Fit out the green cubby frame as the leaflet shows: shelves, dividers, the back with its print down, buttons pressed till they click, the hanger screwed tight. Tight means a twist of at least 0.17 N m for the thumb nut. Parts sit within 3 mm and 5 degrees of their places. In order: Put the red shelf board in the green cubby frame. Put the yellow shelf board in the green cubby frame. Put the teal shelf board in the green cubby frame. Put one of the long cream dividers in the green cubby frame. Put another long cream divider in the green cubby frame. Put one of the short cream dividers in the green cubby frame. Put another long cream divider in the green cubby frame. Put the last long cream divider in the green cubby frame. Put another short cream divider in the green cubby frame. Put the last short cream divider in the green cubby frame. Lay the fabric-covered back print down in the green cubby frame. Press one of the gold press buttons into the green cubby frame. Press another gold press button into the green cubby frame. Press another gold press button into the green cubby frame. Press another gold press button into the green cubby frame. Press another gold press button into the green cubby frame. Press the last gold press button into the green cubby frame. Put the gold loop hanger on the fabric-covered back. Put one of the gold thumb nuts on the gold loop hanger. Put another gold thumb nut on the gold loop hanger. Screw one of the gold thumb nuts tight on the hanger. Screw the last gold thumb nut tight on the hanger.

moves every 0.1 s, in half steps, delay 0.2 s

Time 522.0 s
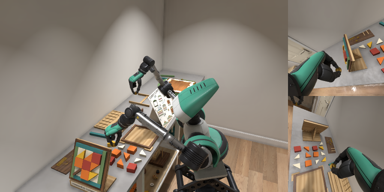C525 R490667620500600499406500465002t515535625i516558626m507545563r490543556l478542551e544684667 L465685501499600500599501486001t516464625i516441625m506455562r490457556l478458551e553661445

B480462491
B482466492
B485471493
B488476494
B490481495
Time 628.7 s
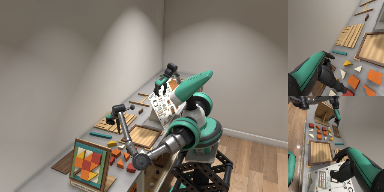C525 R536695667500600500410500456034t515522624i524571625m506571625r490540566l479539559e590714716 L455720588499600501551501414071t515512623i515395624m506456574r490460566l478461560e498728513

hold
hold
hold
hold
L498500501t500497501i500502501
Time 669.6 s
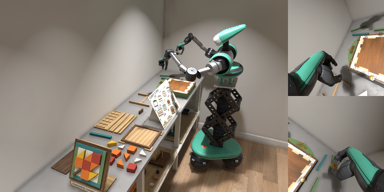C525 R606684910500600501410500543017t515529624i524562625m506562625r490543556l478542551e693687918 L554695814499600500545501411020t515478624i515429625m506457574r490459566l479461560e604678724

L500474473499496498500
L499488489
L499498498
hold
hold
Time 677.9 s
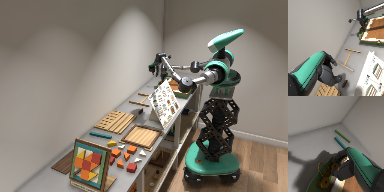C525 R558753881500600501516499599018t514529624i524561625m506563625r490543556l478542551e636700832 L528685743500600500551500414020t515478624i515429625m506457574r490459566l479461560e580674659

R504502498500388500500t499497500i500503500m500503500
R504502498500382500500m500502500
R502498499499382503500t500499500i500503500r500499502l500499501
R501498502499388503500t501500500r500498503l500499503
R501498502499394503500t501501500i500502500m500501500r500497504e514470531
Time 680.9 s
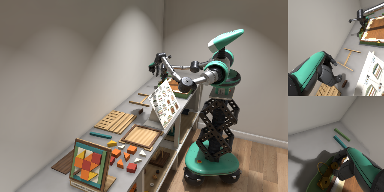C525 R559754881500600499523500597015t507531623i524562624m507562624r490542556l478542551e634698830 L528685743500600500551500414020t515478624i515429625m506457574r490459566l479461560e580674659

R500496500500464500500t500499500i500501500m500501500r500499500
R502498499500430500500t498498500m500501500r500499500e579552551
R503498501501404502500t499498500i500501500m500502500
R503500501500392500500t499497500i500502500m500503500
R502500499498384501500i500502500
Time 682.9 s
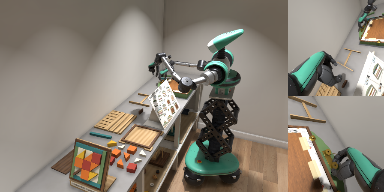C525 R558754882501600500400501494017t513531624i524564625m506563624r490540563l479539557e657702851 L527685743500600500551500414020t515478624i515429625m506457574r490459566l479461560e580674659

R501500497500606500500r500500497l500501498
R499500498502612499500
R500500500501618497500r500501497l500501498
R500500500501618497500
R500498500501610497500
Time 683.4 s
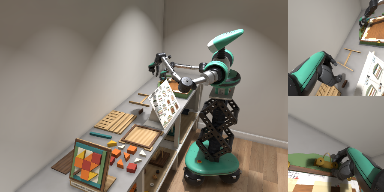C525 R558754881500600500433500574017t513531624i524564625m506562624r491540559l479540554e659707848 L528685743500600500551500414020t515478624i515429625m506457574r490459566l479461560e580674659

R500498500501602497500r499501499l500501498
R502498499501582497500t502507499i499497500m500499500l500501499
R502498499501546497500t501502500i500501500m500501500r500500501l500500501
R502498499501504497500t501500500i500501500r501499501
R503500501499458498500t501499500i500502500m500501500
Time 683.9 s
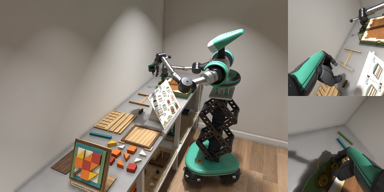C525 R558754881499600500517500599017t512530624i524563625m506562624r490541557l478541551e638701834 L527685743500600500551500414020t515478624i515429625m506457574r490459566l479461560e580674659

R503500501499424498500t501498500i500502500m500502500
R503500501500402500500m500502500
R502500499500390500500m500502500e597524560
R502502499498382501500m500501500
R500500500498380501500t500499500i500501500m500501500r500500502l500500502
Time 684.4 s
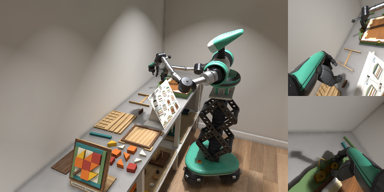C525 R558753881501600500479500598023t514528624i524566625m506565624r491540558l478541553e648707840 L528685743500600500551500414020t515478624i515429625m506457574r490459566l479461560e580674659

R500500500499386503500t501499500m500501501
R498498501499394503500t501499500m500501501e521474530
R499498503499400503500t501499500r499500502l500500502
R497496504496402502500m500501500
R496496497496406502500t501502500i501499500m500498500r499500506l501498505
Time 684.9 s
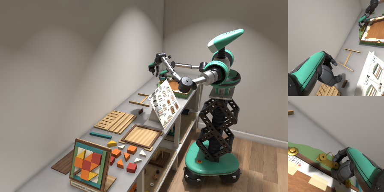C525 R559754881501600501407501536025t514527624i524567625m506567625r491540560l478541555e662705851 L528685743500600500551500414020t515478624i515429625m506457574r490459566l479461560e580674659

R496496497499434503500t501505500i500496500m500495500r500500505l501498504
Ri500495500
Rt500502500i499500500m500500499
R503500501500502500500t500506498i500500499m500500499r500500499l500500499
R503502501500532500500t501510497i499498499m500498499r500500497l500500497
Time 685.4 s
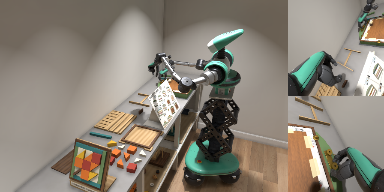C525 R558753881500600500403500474021t515527625i524564625m506563625r490540566l479539560e653698849 L527685743500600500551500414020t515478624i515429625m506457574r490459566l479461560e580674659

R500502500499568498500t501511497m500496499l501500497
R501500497500592500500t501510497i499496499r500500497
R501500497500598500500m499495498r500500497l501501497e535528499
R502500499500600500500i500496499
R500500500500606500500t501509498r500500497l500500498
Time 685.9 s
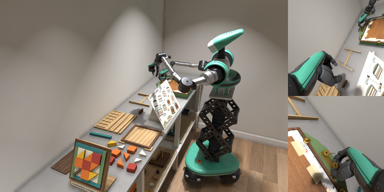C525 R558753881501600500401501512018t515530624i523564625m507563625r490540563l479539557e661702852 L528685743500600500551500414020t515478624i515429625m506457574r490459566l479461560e580674659

R500500500502614499500r500500497l500500498
R500500500501618497500
R500500500501618497500
R502498499501610497500t502510498r500501498l500501498
R501498502501600497500
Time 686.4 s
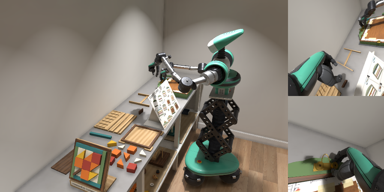C525 R558754881499600499451500587017t514530624i524563625m506563624r491540558l479540553e655707845 L528685743500600500551500414020t515478624i515429625m506457574r490459566l479461560e580674659

R503498501501578497500
R502498499503542496500t503511497r499502499l500501499
R502498499501514497500
R503498501
hold
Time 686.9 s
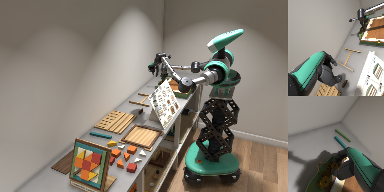C525 R558754881499600500523500597017t514530624i524563625m506562624r490541556l478541551e635699832 L527685743500600500551500414020t515478624i515429625m506457574r490459566l479461560e580674659

Rt502508498i499497499m500497499r500501500
R500498500t500503499i500499500m500499500
R500498500500498500500t499500500i500501500m500501500r500499500
R498500501500470500500t500499500i500501500m500501500r500499500
R500500500500436500500t500498500i500502500m500502500e569544547
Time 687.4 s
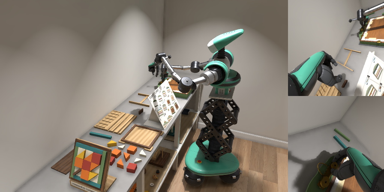C525 R558754881500600500523500597018t515530624i524563625m506563624r490543556l478542551e635698832 L527685743500600500551500414020t515478624i515429625m506457574r490459566l479461560e580674659

R502500499500414500500t500498500i500502500m500502500
R504502498500398500500t500499500i500501500
R502502499498386501500t500498500r500500501l500499501
R502500499498380501500i500501500m500501500r500499502l500499503
R500498500499382503500e559488545
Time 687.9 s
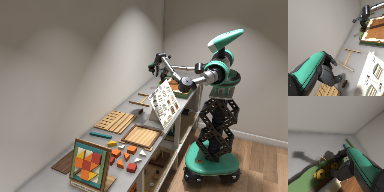C525 R558754881501600500470500595023t515527624i524566625m506566625r490542556l478541551e650706842 L528685743500600500551500414020t515478624i515429625m506457574r490459566l479461560e580674659

R500498500499390503500i500502500m501501500r500499505l501498503
R499496503499398503500l501499505e508470527
R497496504497402504500m500501501
R496496502497404504500r500500502
R497496499499418503500t501505500i500497500m500496500r500500504l500500502
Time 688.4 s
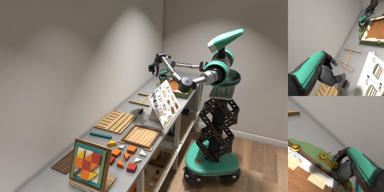C525 R559754882502600501404501528027t514526624i523568625m506567625r490540561l479539555e662704851 L528685743500600500551500414020t515478624i515429625m506457574r490459566l479461560e580674659

R498496496499452503500m500495500l500500502
Rt500505500i500497501m500495500
Rt500500499i500497501
R500500500500514500500t500503499i500501500m500499499
R500502500499548498500t501507498i499499499m500498498r500500498l501500498
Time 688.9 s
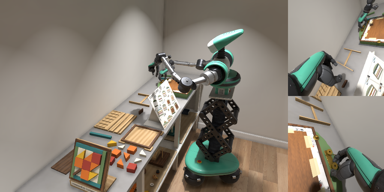C525 R558753881500600500403500474020t515529625i524565625m506563625r490540566l478539559e653698850 L527685743500600500551500414020t515478624i515429625m506457574r490459566l479461560e580674659

R502502499499578498500t501506499i500500499m500499499r500500497
R503500496500594500500t501506499m500499500r500500497l501500497e547530506
R500500496500598500500i500499500m500498500r500500497
R500500496500602500500t502506499i499497500m500496499r500500497l500500498
R498500496502610499500t502507498i499496499m500495498r500500497l500500498
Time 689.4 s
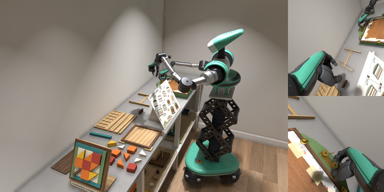C525 R558754882501600500402501519018t514531624i524565625m506563625r490540563l479539557e662703852 L528685743500600500551500414020t515478624i515429625m506457574r490459566l479461560e580674659

R498500496502616499500t503508498m500495498r500500497l500501498
R496500497502620499500t503509498m500494498l501501498
R498500496502614499500m500495498r500501498l500501498
R497498499501604497500t503510497i500496499m500495498r500501498l500501498
R497498499501592497500
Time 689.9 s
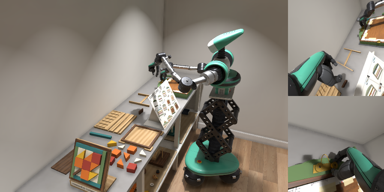C525 R559754881500600499459501591017t514531624i523564625m506562625r490540559l479540554e654707844 L528685743500600500551500414020t515478624i515429625m506457574r490459566l479461560e580674659

R497498499501564497500t501504499i500498500m500498500r499500500
R499498498502530499500t501500500i500501500m500501500r500499501l500499501
R498498501502484499500t500499500i500502500m500501500
R500500500502444499500t501498500i500502500m500501500
R502500499500418500500t501498500i500503500m500502500e585546559
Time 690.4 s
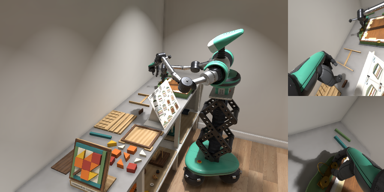C525 R558754881500600499523501597018t513530624i524564625m506563625r490541558l478541552e635698832 L527685743500600500551500414020t515478624i515429625m506457574r490459566l479461560e580674659

R502500499500402500500t501498500i500501500
R502500499500388500500t500499500
R501500502498382501500m500501499
R501498502498382501500m500500499
R501498502499390503500e539476537
